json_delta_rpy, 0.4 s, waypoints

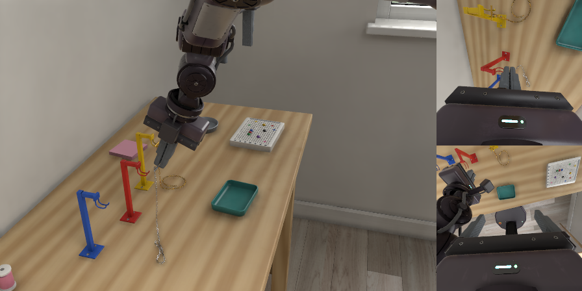R 521 -19 352, 0 0 -100, 0 -100 0, 110. L 618 123 149, 40 6 -92, -90 -15 -40, 1. Camera 166 757 606, 40 -78 -48, -89 -45 -1

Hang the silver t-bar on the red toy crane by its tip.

{"right": {"position": {"x": -0.4, "y": 0.1, "z": 0.3}, "rotation": {"roll": 0.1, "pitch": -0.1, "yaw": 0.0}}, "left": {"position": {"x": 4.6, "y": 0.5, "z": -4.7}, "rotation": {"roll": 0.2, "pitch": -0.4, "yaw": 0.0}, "grip": 0.00}}
